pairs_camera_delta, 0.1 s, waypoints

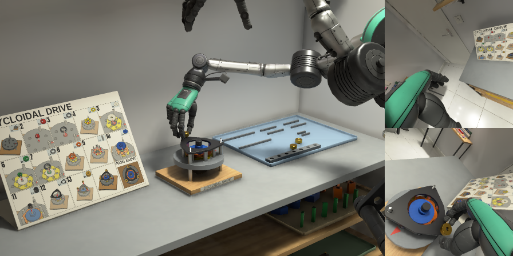R -23 14 1869, -1 94 34, -55 27 -79, 30, tips 15 24 124, 24 69 126, 6 69 125, -10 40 66, -21 39 59. L 51 -208 1198, 0 94 33, 100 -1 2, 96, tips 15 12 123, 21 -106 124, 4 -106 125, -13 -107 122, -28 -104 102. Base. Camera 1572, 0 -94 -34

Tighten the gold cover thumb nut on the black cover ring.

R: position x=+1 y=+0 z=+2 rotation rx=+0.0 ry=+0.5 rz=+0.0 grip=+1 thumb thumb_x=-1 thumb_y=+0 thumb_z=+0 middle middle_x=+0 middle_y=+0 middle_z=+0 ring ring_x=+0 ring_y=+0 ring_z=+0 little little_x=+0 little_y=+0 little_z=-1 | L: position x=+0 y=-1 z=+0 rotation rx=+0.3 ry=+0.0 rz=+0.0 | base forward=+0 left=+0 turn_left=+0.0
